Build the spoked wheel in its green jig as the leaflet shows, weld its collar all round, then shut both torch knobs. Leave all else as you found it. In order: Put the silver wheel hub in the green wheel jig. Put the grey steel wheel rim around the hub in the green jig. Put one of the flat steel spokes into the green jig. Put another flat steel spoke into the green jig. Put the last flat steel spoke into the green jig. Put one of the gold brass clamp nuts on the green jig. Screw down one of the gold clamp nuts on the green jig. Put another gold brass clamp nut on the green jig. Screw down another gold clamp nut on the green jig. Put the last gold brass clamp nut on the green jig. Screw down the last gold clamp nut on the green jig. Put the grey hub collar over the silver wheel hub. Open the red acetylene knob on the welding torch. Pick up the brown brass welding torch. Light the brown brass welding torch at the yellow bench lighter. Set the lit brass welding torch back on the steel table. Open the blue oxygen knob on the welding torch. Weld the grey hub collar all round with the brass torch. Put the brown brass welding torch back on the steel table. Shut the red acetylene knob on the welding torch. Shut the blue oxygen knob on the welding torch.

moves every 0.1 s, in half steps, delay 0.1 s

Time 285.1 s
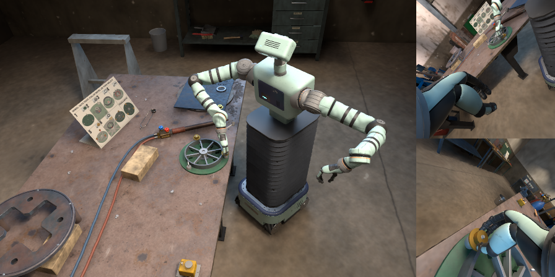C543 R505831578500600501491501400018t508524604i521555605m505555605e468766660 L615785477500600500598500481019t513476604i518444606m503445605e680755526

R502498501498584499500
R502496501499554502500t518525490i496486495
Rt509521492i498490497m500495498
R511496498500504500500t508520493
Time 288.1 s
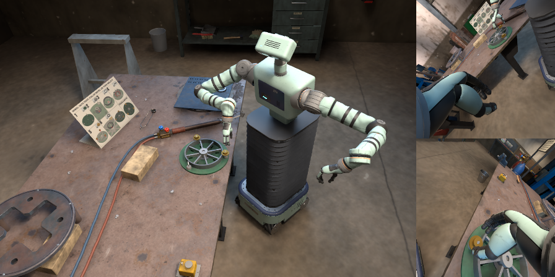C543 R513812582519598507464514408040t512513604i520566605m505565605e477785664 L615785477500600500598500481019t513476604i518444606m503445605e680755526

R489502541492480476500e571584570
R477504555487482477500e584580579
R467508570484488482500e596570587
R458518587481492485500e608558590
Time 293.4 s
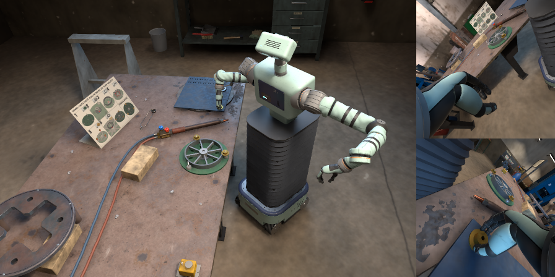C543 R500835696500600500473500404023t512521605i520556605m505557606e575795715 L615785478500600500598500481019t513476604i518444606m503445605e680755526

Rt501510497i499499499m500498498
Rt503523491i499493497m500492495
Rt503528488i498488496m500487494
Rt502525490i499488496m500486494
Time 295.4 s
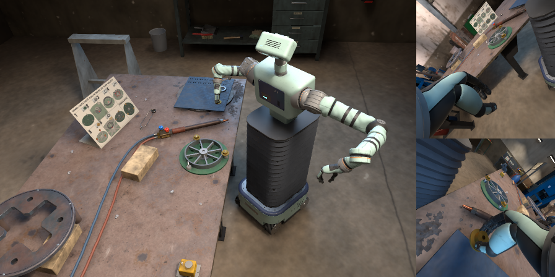C543 R496819689500600501476501403019t512524604i519555605m505557605e568788724 L615785478500600500598500481019t513476604i518444606m503445605e680755526

R445492417500490500500e411530503
R443496413499490502500e403526497
R443496413497490501500e400524490
R446496412497490501500e397524481
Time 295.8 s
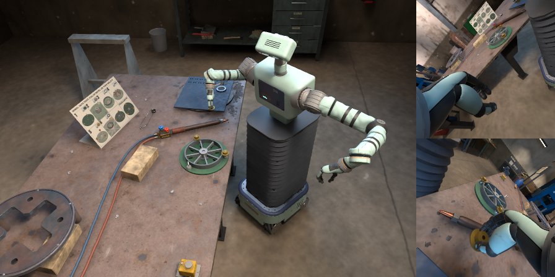C543 R483819670501600500484501401019t512524604i519555605m505557605e546793724 L615785478500600500598500481019t513476604i518444606m503445605e680755526

R446496412499488502500e398522472
R449496412499490502500e398518465
R450496410499490502500e404516456
R454496408499490502500e408514447
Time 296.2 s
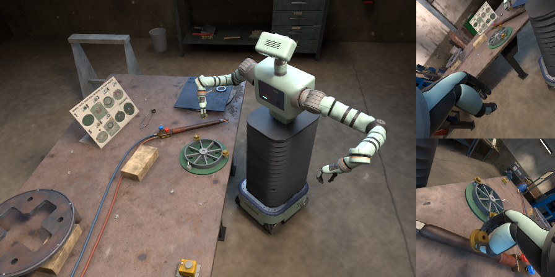C543 R472819650501600501492501400019t512524604i519555605m505557605e523797717 L615785477500600500598499481019t513476604i518444606m503445605e680755526

R458496406499490502500e414512442
R460496405497490501500e420512433
R463496405497490501500e427510426
R466496404499488502500e433508421
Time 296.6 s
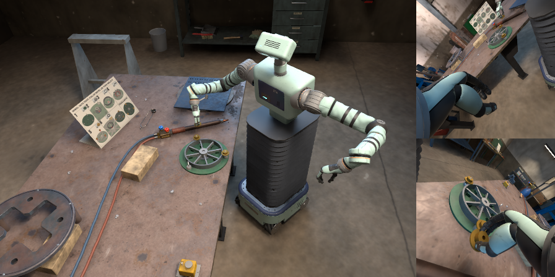C543 R461819626501600501501501400019t512524604i519555605m505557605e505799702 L615785477501600500598499481019t513476604i518444606m503445605e680755526

R467496403499488502500e439506415
R467496403497490501500e446504412
R470496402497490501500e453500410
R473496402499490502500e460498405
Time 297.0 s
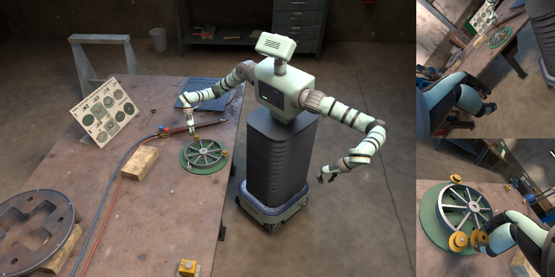C543 R455819607501600501509501400019t512524604i519555605m505557605e492799683 L615785477501600500598499481019t513476604i518444606m503445605e680755526

R478494401498490503500
R484496399498490503500
R489496398499488502500
R498496400497488501500
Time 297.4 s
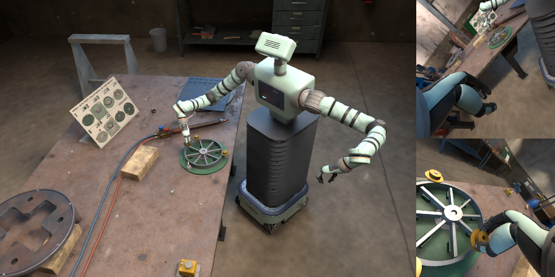C543 R450819582501600501518501402019t512524604i519555605m505557605e485796662 L615785477500600500598499481019t513476604i518444606m503445605e680755526

R504496409497490501500
R505498421499492502500
R507500437499494502500
R506502448499496502500e507492447
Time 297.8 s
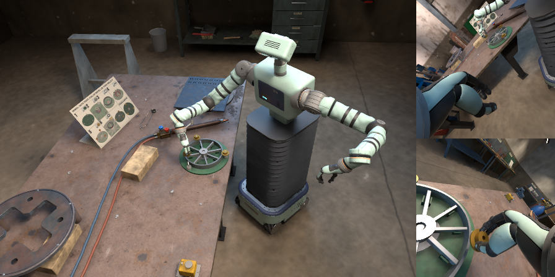C543 R451819566501600501523501403019t512524604i519555605m505557605e483792646 L615785477500600500598500481019t513476604i518444606m503445605e680755526

R504504462497496501500e510494456
R504506473497496501500
R503510485
R502514494
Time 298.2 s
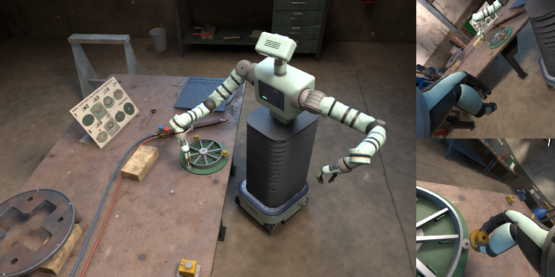C543 R451822560501600500526500403019t512524604i519555605m505557605e485791639 L615785477500600500598500481019t513476604i518444606m503445605e680755526

hold
hold
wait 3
R502496504
hold
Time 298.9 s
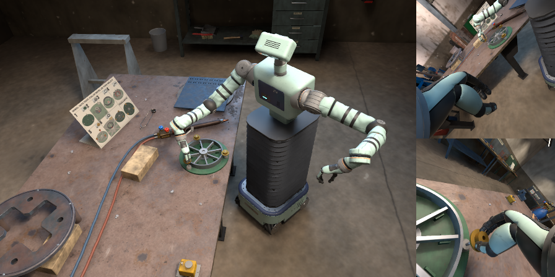C543 R451823559501600500526500403019t512524604i519555605m505557605e485792639 L615785477500600500598500481019t513476604i518444606m503445605e680755526

R501496506
hold
R501496503
hold
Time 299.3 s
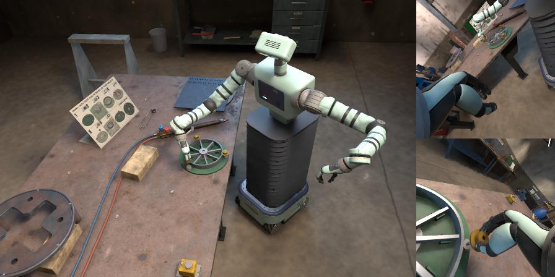C543 R451823560501600500526500403019t512524604i519555605m505557605e485792639 L615785477500600500598500481019t513476604i518444606m503445605e680755526

R502504504
R502510504
R502510504
R502508504
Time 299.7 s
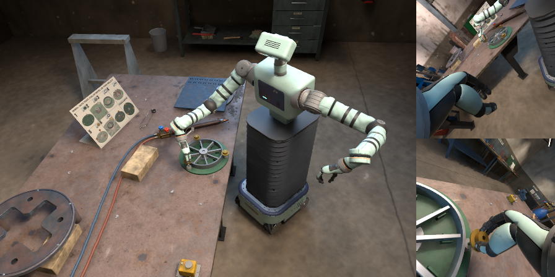C543 R452825560501600500526500403019t512524604i519555605m505557605e486793639 L615785477500600500598500481019t513476604i518444606m503445605e680755526

R501508503
R501508503
R501504503
hold
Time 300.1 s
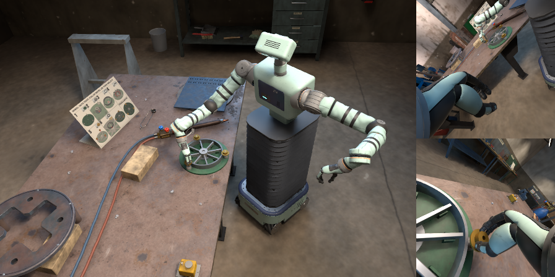C543 R452827560501600500526500403019t512524604i519555605m505557605e486793639 L615785477500600500598500481019t513476604i518444606m503445605e680755526

hold
R502502501
R502508501i499488496m499483492
R501508503
R501506503t502521492i499491497m499487494
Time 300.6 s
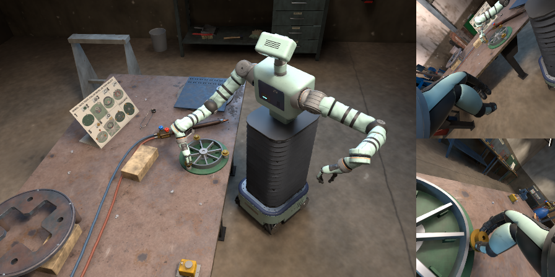C543 R452829560501600500526500403019t512524604i520555605m505557605e487794639 L615785477500600500598500481019t513476604i518444606m503445605e680755526

R501504503t500507498i499497499m500496498
Rt500499500i499501500m501501500
Rt500499500i499502500m501502500
Rt500499500i500502500m501502500
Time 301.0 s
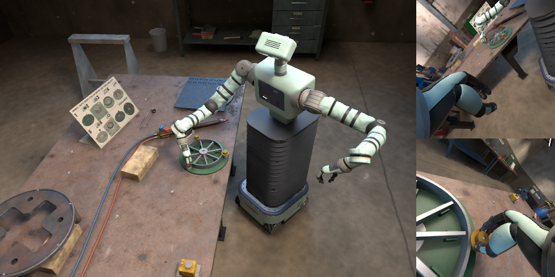C543 R452830560500600500526500403022t512522604i519556605m505558605e487794639 L615785477500600500598500481019t513476604i518444606m503445605e680755526

Rt500499500i500502500m500502500
Rt500494500i500506500m500506500
Rt500493500i500508500
Ri501508501m500506501
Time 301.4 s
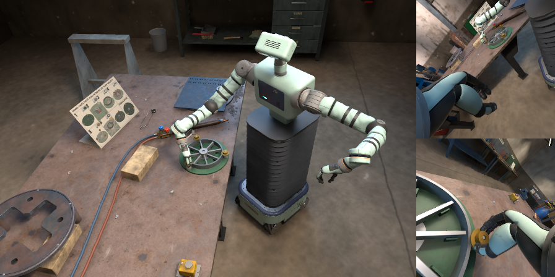C543 R452830560501600500526500403032t512518604i519561605m505562604e487794639 L615785477500600500598500481019t513476604i518444606m503445605e680755526

Rt500497501m500504501
Rt500500501i500499501
R500496500m500499500
R498494499500496500500m500497500
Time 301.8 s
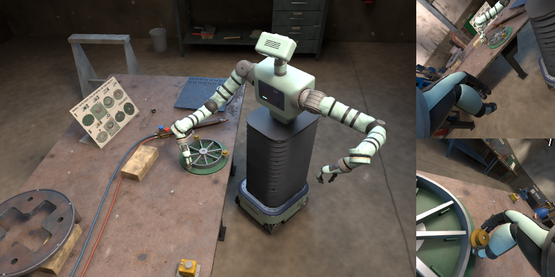C543 R452830560501600500526500403037t512515605i520564606m505566605e487794639 L615785477500600500598500481019t513476604i518444606m503445605e680755526

R497496501500476500500
R499498502500456500500
R502496501499448502500
R501496503499450502500
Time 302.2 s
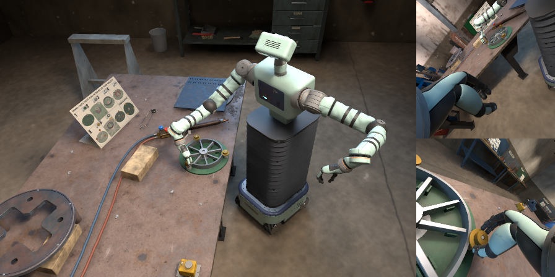C543 R452830559500600500556500417035t512516605i520563606m505563605e484787632 L615785477500600500598500481019t513476604i518444606m503445605e680755526

R501496503500470500500
hold
hold
R502496504500500500500t500503500i500495500m500497500
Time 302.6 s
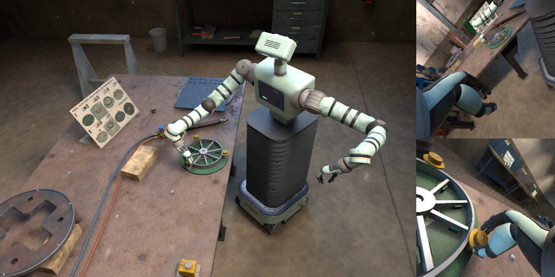C543 R451830559500600500563500422035t512516605i520563606m505563605e484783629 L615785477500600500598500481019t513476604i518444606m503445605e680755526

Rt500509500i500493500m500491500
Rt500511500m500489500
Rt500505500i500493500m500500499
Rt501508498i500496499m500495498
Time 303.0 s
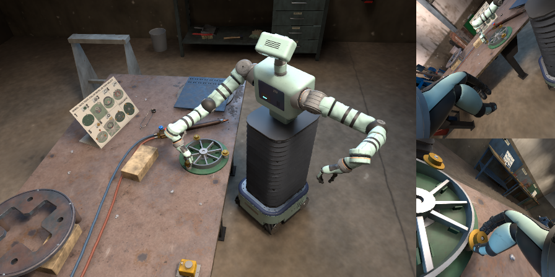C543 R452830559500600500563500422027t512519606i520556606m506561607e484783629 L615785477500600500598500481019t513476604i518444606m503445605e680755526

Rt502520493i499491497m499489495
Rt504531487i498486494m499484494
Rt504533486i498484494m499487495
Rt504534485i498482493m500487495
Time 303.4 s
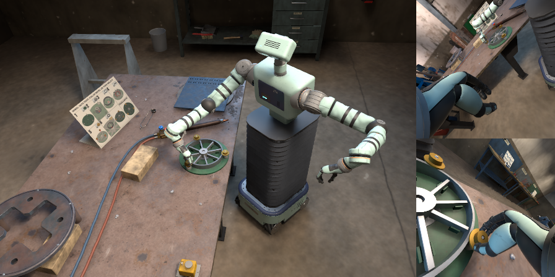C543 R451830559500600500563500422022t512521605i520555605m505555604e484783629 L615785477500600500598500481019t513476604i518444606m503445605e680755526

R502498501i498483494
R502500501500502500500
R501500503500516500500t504533486
R501500503500534500500t504531487i498485495m499489495
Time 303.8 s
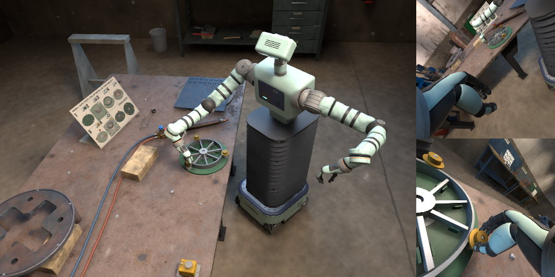C543 R451830559500600501559500419021t512521605i520555605m505555604e484785630 L615785477500600500598500481019t513476604i518444606m503445605e680755526

R501500503500560500500t504528489i498486496m499490496
R501500503500586500500t505526490i498487496
R501500503500596500500t505524491m500492497e532560553
R501502503497598501500t505523492i497488496
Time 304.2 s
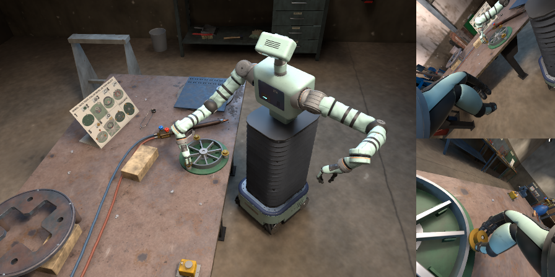C543 R451830559500600501504501400019t510523604i522554605m504554604e488796641 L615785477500600500598500481019t513476604i518444606m503445605e680755526

R501502503499598502500
R501502503500598500500t505522492m500493497e546538493
R501502503500598500500
R501502503500598500500e541516465
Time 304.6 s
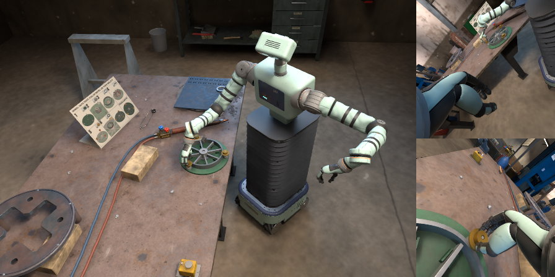C543 R451830559501600500435501424019t511523604i521554605m505554604e498805641 L615785477500600500598500481019t513476604i518444606m503445605e680755526

R501502503500600500500t506524492i497487496m500492497e518498464
R501502503502600501500t506525491m500491497e499482458
R501502503502598501500t506526490i497486495e498472446
R499500504500598500500m500491496e519472426
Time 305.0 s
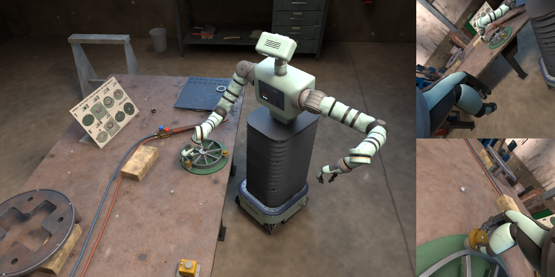C543 R451830559500600500401500489019t511523604i521555605m505554604e500802631 L615785477500600500598500481019t513476604i518444606m503445605e680755526

R498500503500598500500
R498500503502598501500t504520494i498489497m500494498e534452404
R501502503503598499500t502507499i499497500m500498500e507426411
R501500503503590499500t501500500i500501500m500501500e486410425
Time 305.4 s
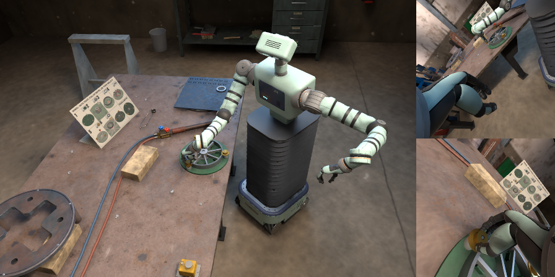C543 R451830559500600499420501560020t510522604i521554605m505554604e505791612 L615785477500600500598500481019t513476604i518444606m503445605e680755526

R502500504502552501500t501499500i500502500m500501500
R499498504500504500500t501499500i500503500m500502500e493494503
R497496505498454499500t501498500i500503500m500503500e483540549
R498496503499418502500t502494500i500506500m500506500
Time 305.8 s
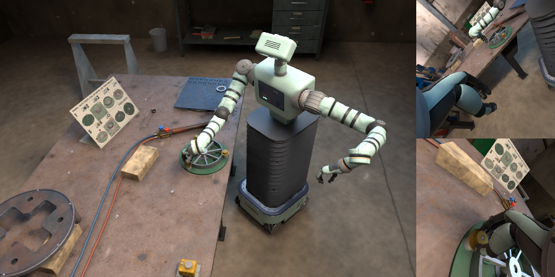C543 R451830559500600500424501565025t510519605i521557605m504557604e502789612 L615785477500600500598500481019t513476604i518444606m503445605e680755526

R502498504500404500500t502494500i500506500m500507501e459550596
R504500505501402498500t502495500m501505501
R502500504500402500500t501499500
R501498503498400499500t501501500
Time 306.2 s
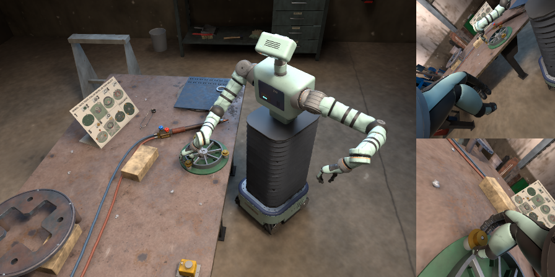C543 R451830559499600500400499497037t512514604i521563605m505563605e492796633 L615785477500600500598500481019t513476604i518444606m503445605e680755526

R501498503499400497500
R501498503498400499500
R501496503498400499500t500501500
R501496503498402499500
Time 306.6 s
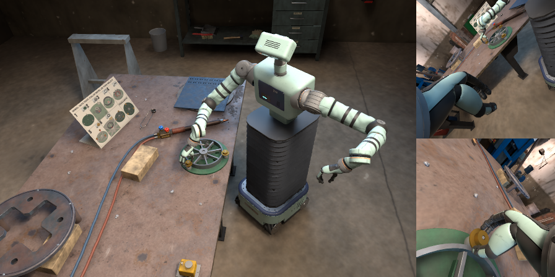C543 R451830559500600501430501429036t513515604i521563605m505564605e482791649 L615785477500600500598500481019t513476604i518444606m503445605e680755526

R501496503498402499500
R498496503499402497500
R498496503499400497500i499500500
R499496502497402498500
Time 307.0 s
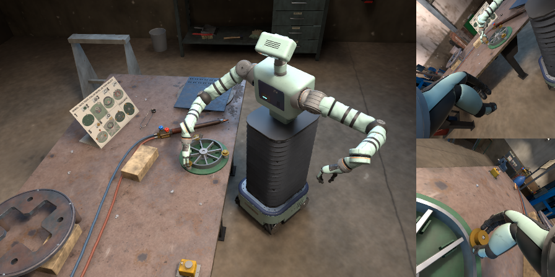C543 R451831559500600502498502400035t513515604i520563605m505564605e476784650 L615785477500600500598500481019t513476604i518444606m503445605e680755526

R501496503497402498500
R501496503498408499500t500503500i500497500m500497500
R502494501500436500500t500508500i500492500m500492500
R503496502500466500500t500504500i500496500m500496500
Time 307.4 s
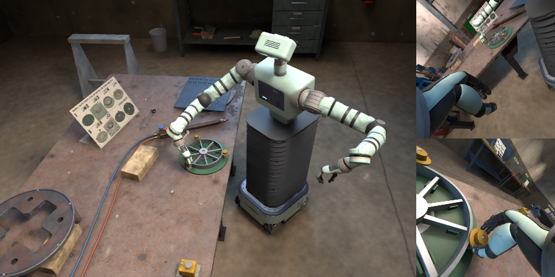C543 R451830559500600500558500419030t513518605i520560605m505561606e477778635 L615785477500600500598500481019t513476604i518444606m503445605e680755526

Rt501513497i500495499m500494498
Rt502525492i499491497m500489495
Rt504533487i498486496m499484493
R501496503
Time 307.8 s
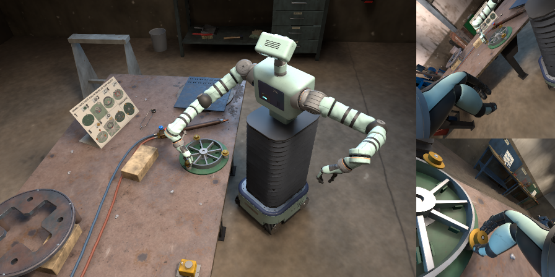C543 R451830559500600500562500422027t513519605i519555604m505562606e478777633 L615785477500600500598500481019t513476604i518444606m503445605e680755526

hold
R502496501500502500500i499490496
R502496501500514500500t503525491i500493498m501487495
R502496501500534500500
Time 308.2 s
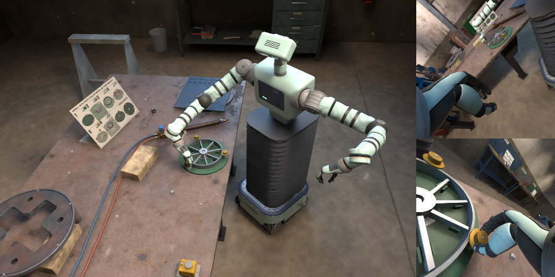C543 R451830559500600500559500419026t513519605i519555604m504561606e477778635 L615785477500600500598500481019t513476604i518444606m503445605e680755526

R501496503500562500500t503529489i499492497m501485494
R501496503500586500500t503532487i498490497m500483494
R501496503500596500500e498520564
R502498504498596499500t505532486i498486496m499479492
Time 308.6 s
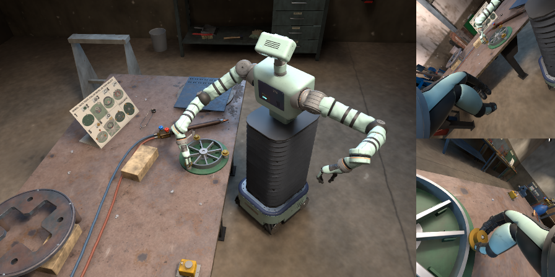C543 R451830559500600501503501400024t511522604i520555604m505562606e476783649 L615785477500600500598500481019t513476604i518444606m503445605e680755526

R502498504498596499500
R501498503500598500500
R501498503500598500500i498486495
R501498503500598500500e534538458
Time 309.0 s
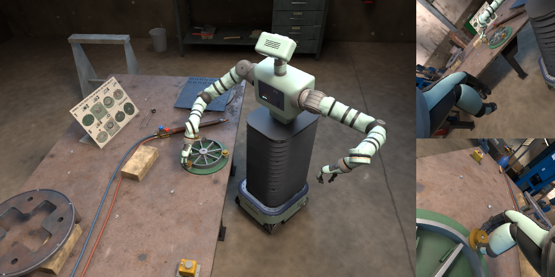C543 R451830559501600500435501424023t511522604i520555605m504561606e479787651 L615785477500600500598500481019t513476604i518444606m503445605e680755526

R501498503502598501500
R501498503502598501500
R502498501502598501500
R501498503502598501500
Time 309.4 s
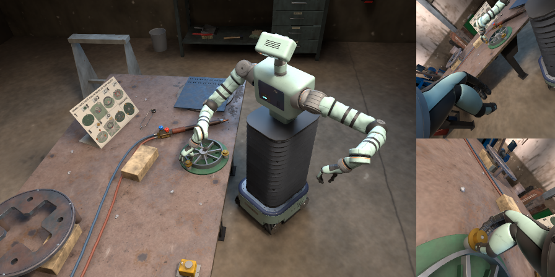C543 R451830560501600499401501489023t511522604i520554604m504560606e489795636 L615785477500600500598500481019t513476604i518444606m503445605e680755526

R501498503502598501500
R499496502502598501500t505525491i498490496m501485494
R499496502500598500500t502509498i499497499m500495498e538444398
R501498503501590498500t501500500i500501500m500501500
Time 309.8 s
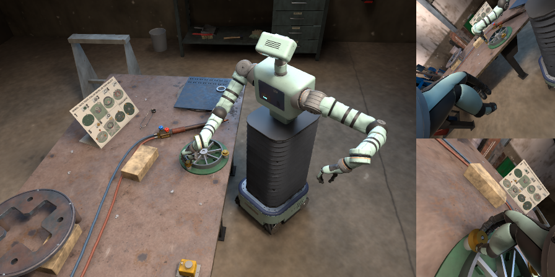C543 R451830560500600499420501560023t508521604i520553604m504560606e500790615 L615785477500600500598500481019t513476604i518444606m503445605e680755526

R503498502503550499500t502499500i500502500m499502500
R503496502502502501500t503499500i500503500m500503500
R499496504500454500500t503498500i500503500m500503500
R498496506500418500500t503494500i500506501m500505500
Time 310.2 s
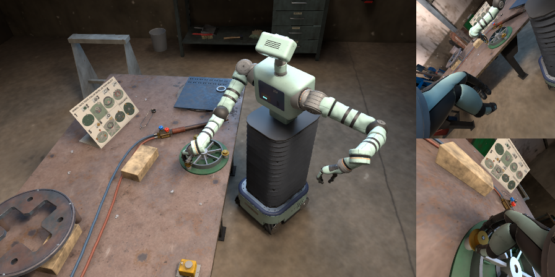C543 R451830559500600499424501565028t510519604i520557604m504563606e501788613 L615785477500600500598500481019t513476604i518444606m503445605e680755526

R501498506500404500500t503495500m501502500e455548595
R502500504500402500500m501500500
R502500501500402500500t501499500i500502500
R502498501501400498500t501501500m501498499
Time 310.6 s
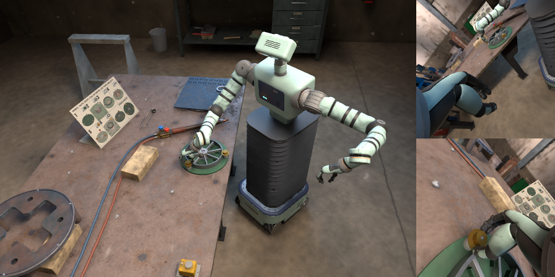C543 R451830559499600500401499487036t512514604i520562605m505564606e490795634 L615785477500600500598500481019t513476604i518444606m503445605e680755526

R501498503501400498500i500501500e441472583
R501498503499402497500
R499496504498402496500
R498496503497400498500
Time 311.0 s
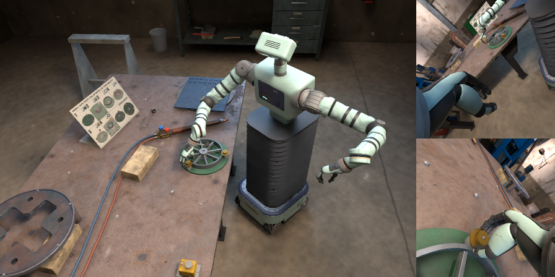C543 R452831559500600501430501429035t513515604i520563605m506564605e480789649 L615785477500600500598500481019t513476604i518444606m503445605e680755526

R499496502498402499500
R499494502498402499500
R496496502499402497500
R496496502499402497500
